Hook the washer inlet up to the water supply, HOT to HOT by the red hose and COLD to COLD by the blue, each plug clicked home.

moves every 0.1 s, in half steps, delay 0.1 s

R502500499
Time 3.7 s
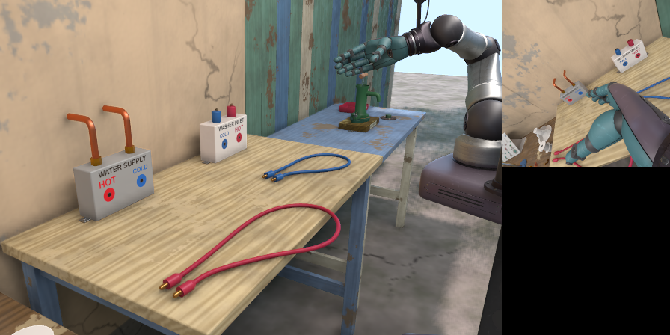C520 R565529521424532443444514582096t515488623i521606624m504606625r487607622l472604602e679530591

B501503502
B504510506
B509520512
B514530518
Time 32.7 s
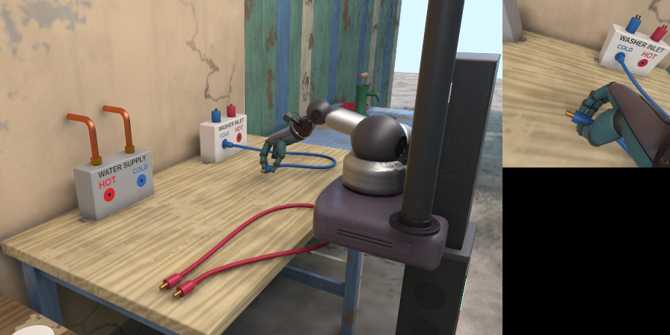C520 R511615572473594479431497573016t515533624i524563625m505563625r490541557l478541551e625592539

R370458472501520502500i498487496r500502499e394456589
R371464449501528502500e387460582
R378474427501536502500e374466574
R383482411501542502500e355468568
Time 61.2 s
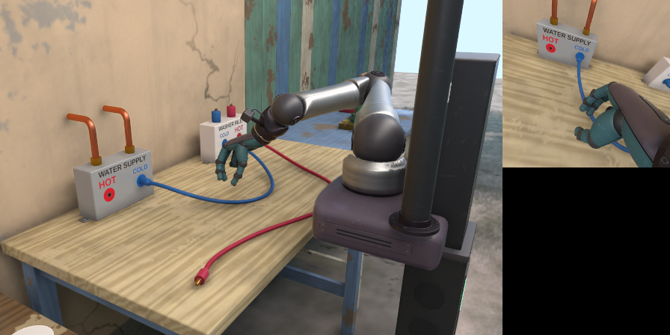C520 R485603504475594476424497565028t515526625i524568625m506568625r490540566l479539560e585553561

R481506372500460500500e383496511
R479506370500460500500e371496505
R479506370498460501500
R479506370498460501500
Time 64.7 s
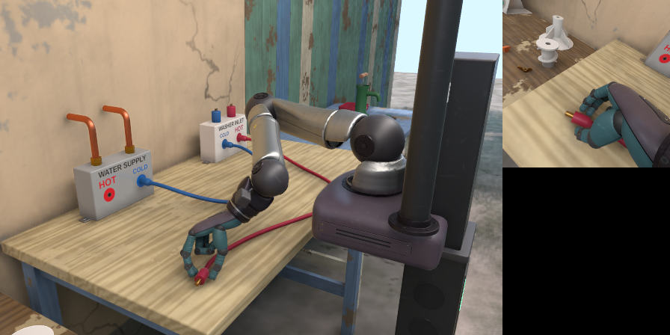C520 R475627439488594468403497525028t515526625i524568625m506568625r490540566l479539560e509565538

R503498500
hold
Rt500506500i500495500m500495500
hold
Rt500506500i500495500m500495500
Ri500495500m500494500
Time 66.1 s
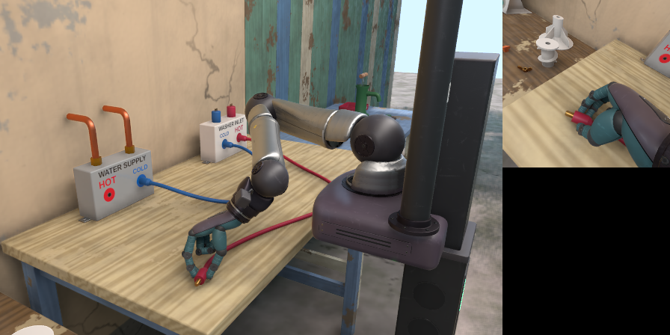C520 R475627439488594468403497525015t515533624i525562625m506563625r490540561l479540555e509565538

hold
Rt505536482i496482493r500501497l500501498
R502496499
R503480500
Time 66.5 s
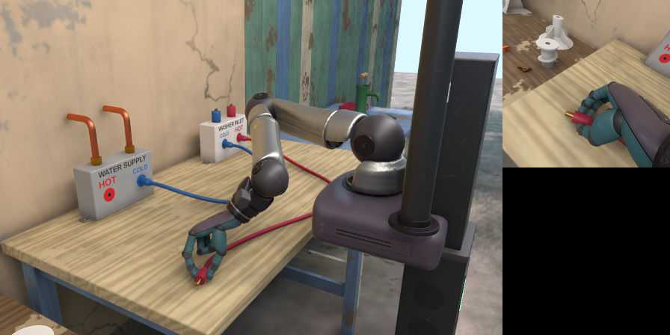C520 R475627439488594468403497525015t515533624i524562625m506563625r490541558l479540553e509565538

R501460502500502500500r499501499l500501498
R499438508500508500500
R493428515500514500500
R485424530500528500500r500501499
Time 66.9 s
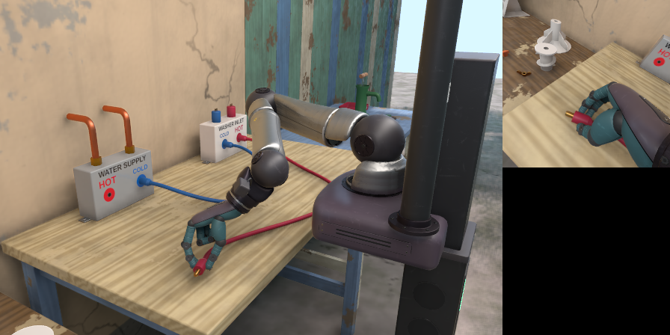C520 R475618440487594468404497528015t515533624i524562625m506563625r490542557l478541551e510559539

R473430546500542500500
R462446561500556500500e498474494
R457464567500564500500e490486490
R455480571500568500500
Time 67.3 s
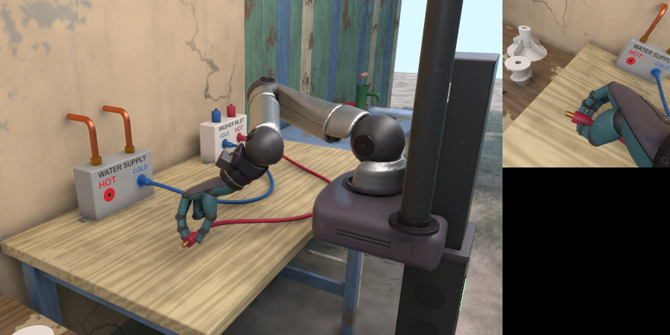C520 R468608449479594473417497555015t515533624i524562625m506563625r490542556l478541551e510554538

R453488572500568500500e487472478
R453494572501570502500e486456473
R452498571501570502500e486446470
R452498571501570502500e487438465
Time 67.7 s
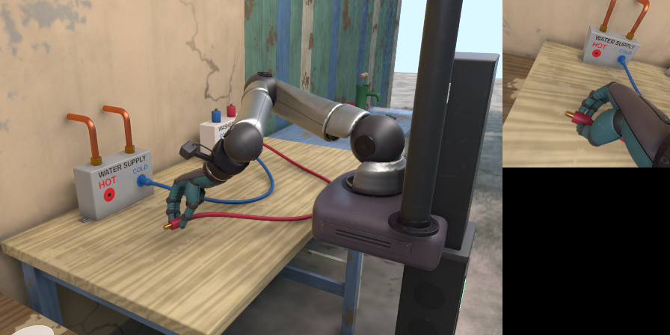C520 R459607462469594484446497584015t515533624i524562625m506563625r490542556l478541551e508548534

R450500572502570499500e490430461
R450500572502570499500e490430458
R450500572500570500500e490432451
R449498570500568500500e489442449
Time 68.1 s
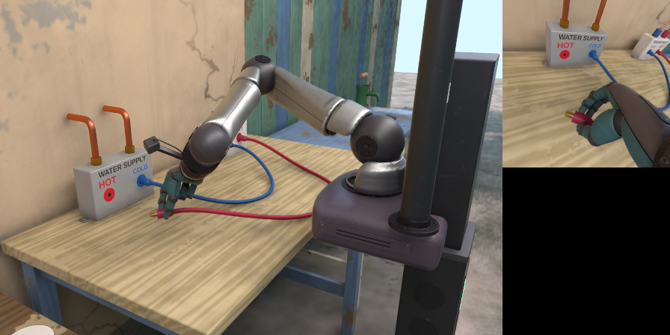C520 R449608475466594498485497599015t515533624i524562625m506563625r490542556l478541551e506536527

R449498573500568500500e485452447
R447500574500568500500e480464443
R443502575501570502500e476474441
R437506577501568502500e468484434
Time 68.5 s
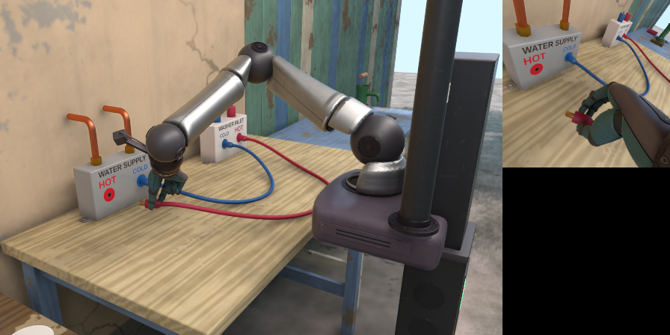C520 R440608488468594512526497596015t515533624i524562625m506563625r490542556l478541551e503529517

R430510578500562500500e463494430
R432516570500544500500e465506439
R435520558501526502500
R445520544
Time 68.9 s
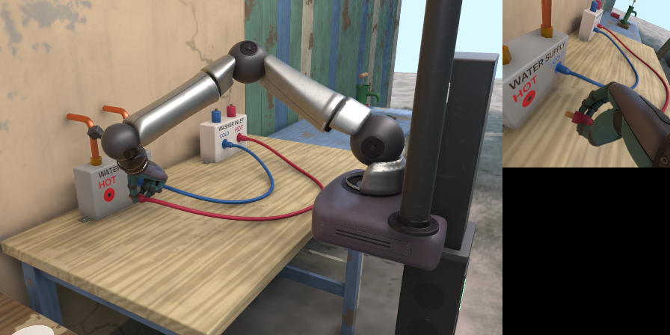C520 R427611500473594521553496585015t515533624i524562625m506563625r490542556l478541551e498530507

R453516533
R461512528t507536482m499481490r500501500
R467508523
R480506517
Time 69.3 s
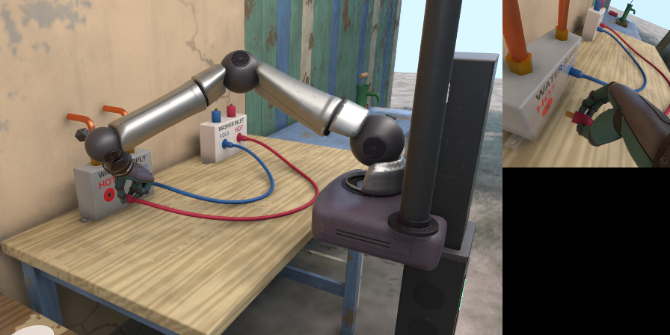C520 R419614505473594522555496584015t515533624i524562625m504563625r490543556l478541551e494535505

hold
R498498501
hold
hold
R495498506
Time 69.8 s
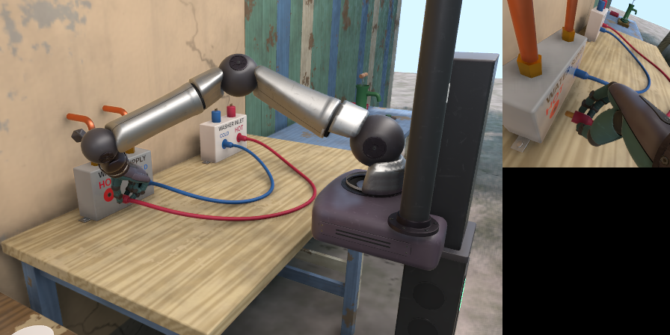C520 R418614506473594522554496584015t516533624i524562625m504562625r490543556l478541551e494536504

R487498509
R482498513500498500500
R484500512t505536483i496480492
R486500512
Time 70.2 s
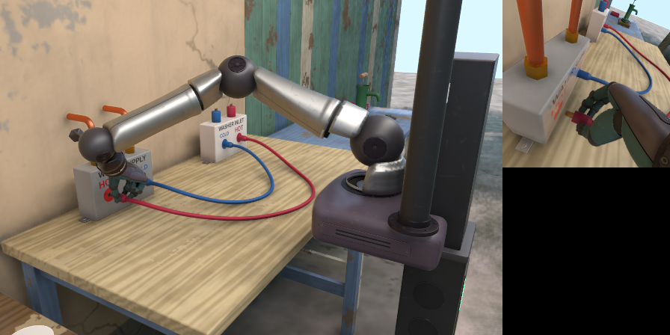C520 R415614507473594522554496584015t516533624i524562625m504562625r490543556l478541551e493537503

R488498511
R490498510e496516501
R489496508
R495498506
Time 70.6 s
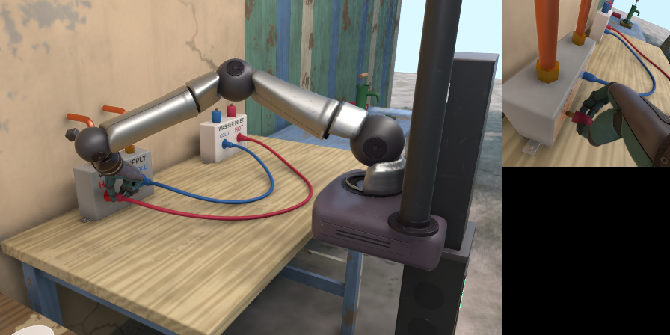C520 R413614509473594521554496584015t515533624i522563625m503562625r490543556l478541551e492539503

hold
hold
hold
R498498504t505536483
R493498505
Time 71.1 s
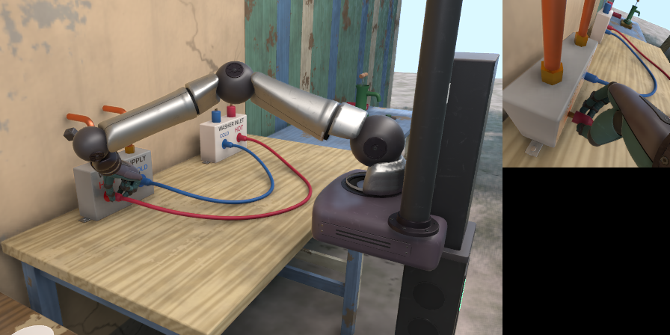C520 R412614510473594521554496584015t515533624i522563625m503562625r490543556l478541551e492540503

R490498507
R489496508
R489496508
R489496508
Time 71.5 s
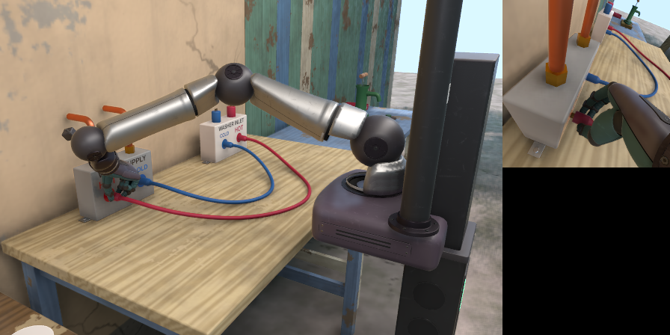C520 R410614510473594521554496584015t514533624i521563625m503563625r490543556l478541551e491541502

R487496509
R485498510500500503500
R484498512
R480498514t507536482i500481493m502482492
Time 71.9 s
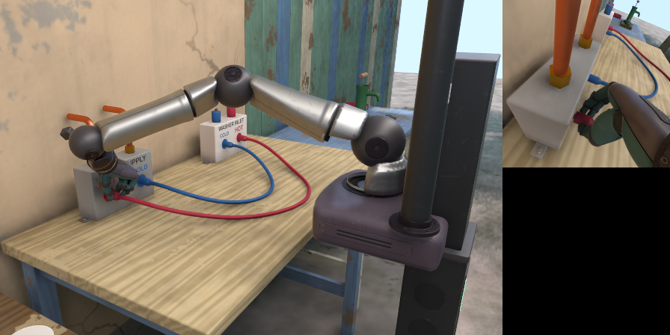C520 R409614511474594521554496584015t512533624i521563625m503563625r490543556l478541551e490542501

R481496511
R481496511
R487496509
R501498502501498502500
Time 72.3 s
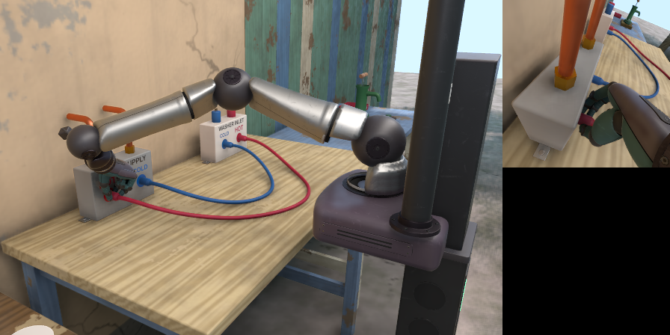C520 R408614512474594521555496584015t510534623i523563625m505564625r490543556l478541551e490543500

hold
hold
hold
hold
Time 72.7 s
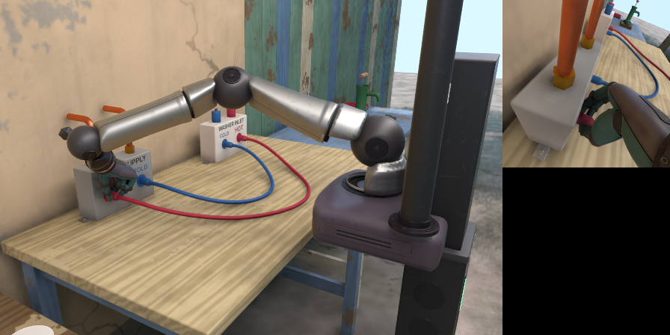C520 R409614512474594522554496584015t511533624i524562625m505564625r490543556l478541551e490542501

hold
R497496502500498503500
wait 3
R502496499
R508496497
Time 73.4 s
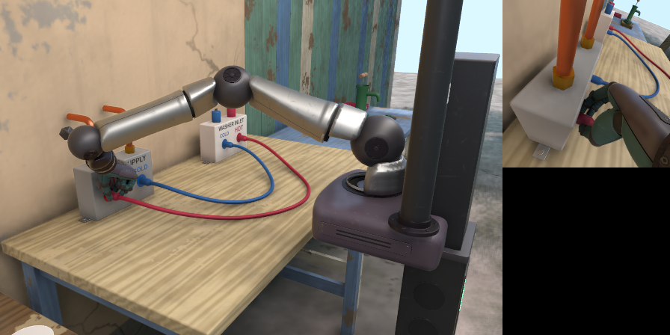C520 R409614512473594521554496584015t511534624i524562625m505564625r490543556l478541551e490542501

hold
hold
hold
Rt504528488i497487495m500486493
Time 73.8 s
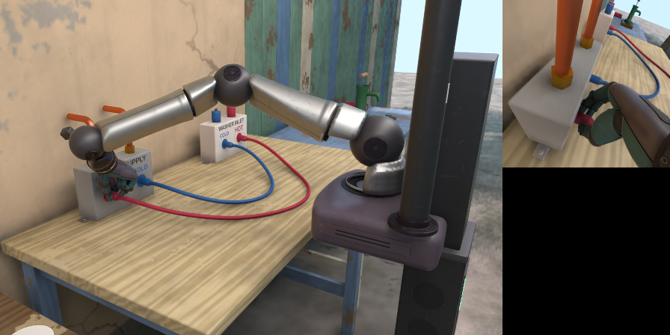C520 R409614511473594521554496584015t512533624i525563625m506564626r490543556l478541551e491541502

R504498499t501510497i499495499m500495498
Rt500499500i500501500m500501500
Rt500497500i500503500m499503500
Rt500495500i500505500m499505500
Rt501493500i499506500m500505500r500498503l500500503
Rt502494500r500497504l500499503
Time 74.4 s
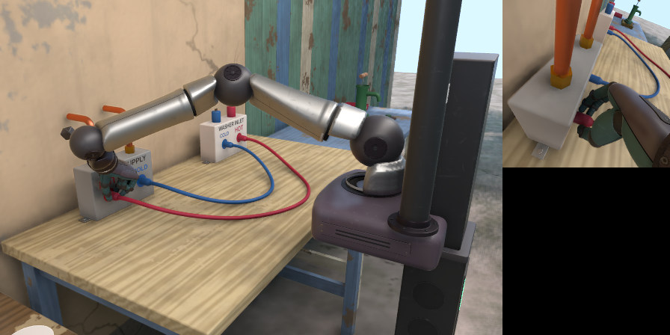C520 R409614511473594521554497584024t512529624i525567625m505568626r490543556l478541551e491541502

R503498500t502497500i499501500m501500499r500498506l501498506
Ri500499500l500499504
Ri500498500m501498500l500500503
R503496500r500500502l500500502
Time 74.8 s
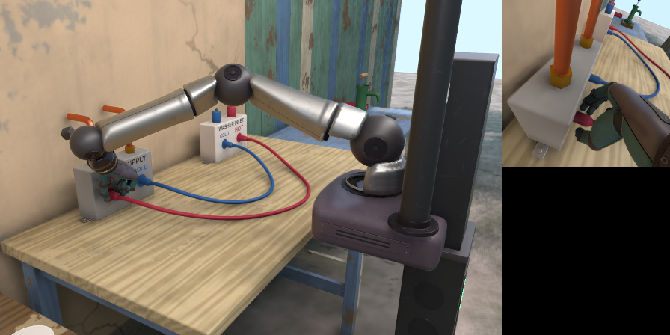C520 R409614511473594521554497584030t514525624i524569625m506569625r490541563l478540557e491541502

R503494500r500500502
R503492500r500500502
Rr500500502l501500501
hold
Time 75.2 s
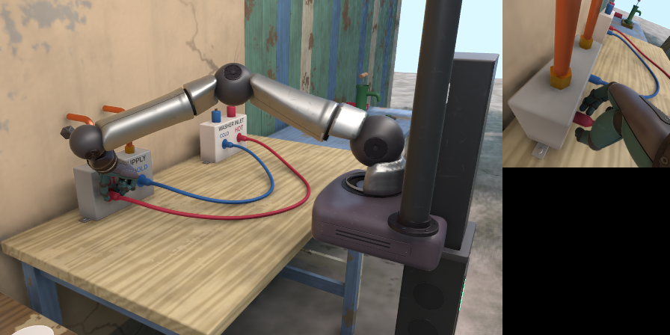C520 R409614511473594521554497584029t514525624i524568625m507568626r490540565l478540558e491540502

Rl500500501
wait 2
R511484495
R522468489
R535444480
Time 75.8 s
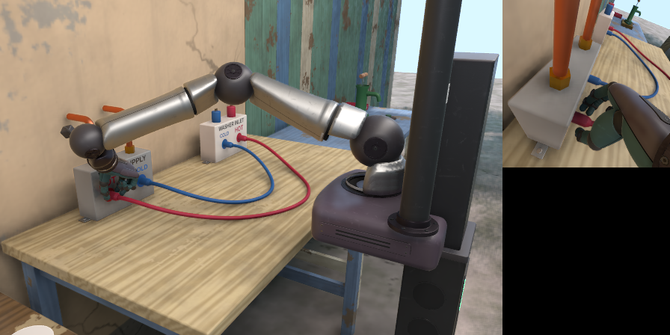C520 R410612510472594521554497584029t514525624i524568625m507568626r490540566l478540559e492538502

R546426472e530442511
R555410466e537432511
R560400463e543420499
R561396462e549408483
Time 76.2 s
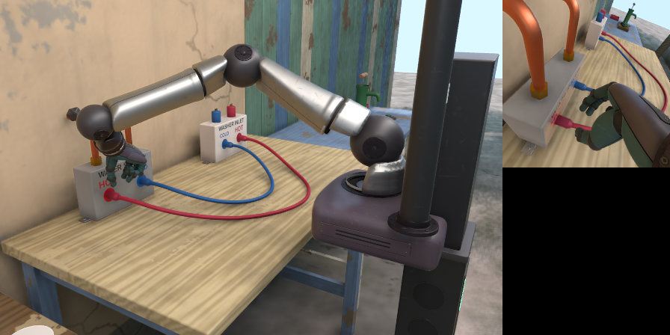C520 R419598505472594521553497584029t514525624i524568625m507568626r490540566l478540559e498526504

R563394461e555402464
R560400463e557404452
R553410468e554420455
R542428476e544440462
